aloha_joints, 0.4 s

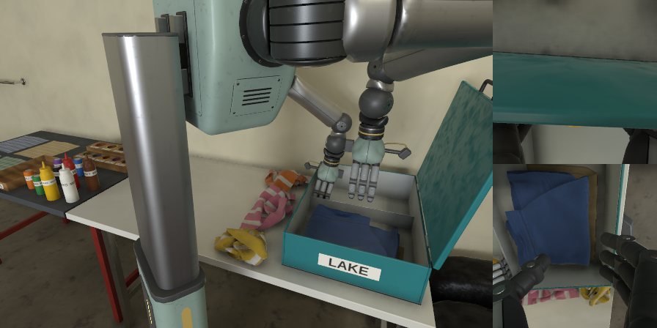R joints 94 30 -114 122 -70 -9 -36, 399 -124 254, 1 0 -100, -81 -58 -1, 60, tips 0 -40 145, 23 38 147, 0 38 147, -23 38 146. L joints 68 9 -117 45 -59 2 -13, 565 172 34, -6 10 -99, 82 57 0, 66, tips 0 43 145, 23 -40 147, 0 -41 147, -23 -41 147. Torso joints 922. Base. Camera -235 -583 648, 46 79 -41, 86 -51 -1
[1.178, 0.149, -2.045, 0.780, -1.037, 0.037, -0.219, 0.52, 0.000, 0.043, 0.145, 0.023, -0.040, 0.147, 0.000, -0.041, 0.147, -0.023, -0.041, 0.147, 1.640, 0.530, -1.981, 2.132, -1.220, -0.158, -0.630, 0.47, 0.000, -0.040, 0.145, 0.023, 0.038, 0.147, 0.000, 0.038, 0.147, -0.023, 0.038, 0.146, 0.922, 0.000, 0.000, 0.000]

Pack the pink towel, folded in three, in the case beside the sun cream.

[1.248, 0.224, -2.002, 0.950, -1.097, -0.010, -0.163, 0.52, 0.000, 0.042, 0.145, 0.023, -0.041, 0.147, 0.000, -0.042, 0.147, -0.023, -0.040, 0.147, 1.640, 0.529, -1.981, 2.133, -1.220, -0.158, -0.630, 0.47, 0.000, -0.040, 0.145, 0.023, 0.038, 0.147, 0.000, 0.038, 0.147, -0.023, 0.038, 0.147, 0.922, 0.000, 0.000, 0.000]
